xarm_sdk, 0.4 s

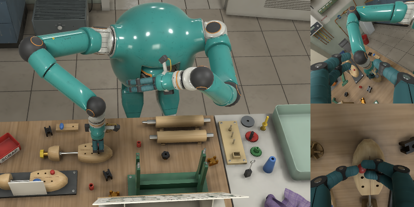R 422 -286 43, 2 -1 -100, 100 -10 2, 6, tips 0 -15 129, 12 6 130, -12 11 131. L 435 -148 395, -39 -81 -43, -62 58 -53, 46, tips 0 32 145, 12 -31 147, -12 -31 146. Base. Camera 1357 -287 1408, -63 14 -77, 17 98 5
right.set_servo_cartesian([422.1, -286.2, 43.4, 178.8, 0.2, 84.5])
right.set_gripper_position(41)
right.move_thumb(0.0, -14.9, 129.5)
right.move_index(11.5, 6.1, 130.2)
right.move_middle(-11.5, 10.7, 130.9)
left.set_servo_cartesian([435.2, -148.2, 394.9, -129.0, -47.1, -175.1])
left.set_gripper_position(308)
left.move_thumb(0.0, 31.7, 145.2)
left.move_index(11.5, -31.0, 146.8)
left.move_middle(-11.5, -31.2, 146.5)
base.move(0.0, 0.0, 0.0)

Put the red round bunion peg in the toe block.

right.set_servo_cartesian([422.1, -286.4, 42.7, 178.8, 0.2, 84.5])
right.set_gripper_position(70)
right.move_thumb(0.0, -17.6, 129.7)
right.move_index(11.5, 8.5, 130.3)
right.move_middle(-11.5, 13.2, 130.9)
left.set_servo_cartesian([435.5, -148.1, 394.7, -129.0, -47.1, -175.1])
left.set_gripper_position(306)
left.move_thumb(0.0, 31.2, 145.4)
left.move_index(11.5, -31.5, 146.8)
left.move_middle(-11.5, -31.2, 146.2)
base.move(0.1, 0.1, 0.0)
